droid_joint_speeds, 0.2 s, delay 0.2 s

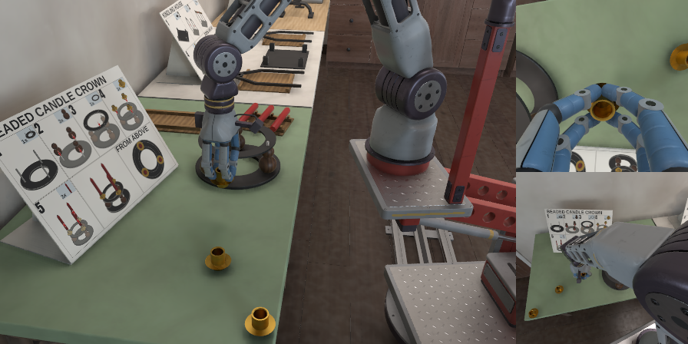R joints -21 22 114 -1 44 -49, 755 177 120, 1 0 -100, 32 95 0, 0, tips 19 -7 146, 18 7 147, -18 10 147, -18 -8 147. Torso joints 355. Base. Camera 723 1045 644, -4 -85 -52, -100 5 0

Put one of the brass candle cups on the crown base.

[0.24, -0.05, -0.04, -0.01, 0.09, -1.64, 1.00, 0.000, 0.000, 0.000, 0.000, 0.000, 0.000, 0.000, 0.000, 0.000, 0.000, 0.000, 0.000, 0.000, 0.000, 0.000, 0.00]
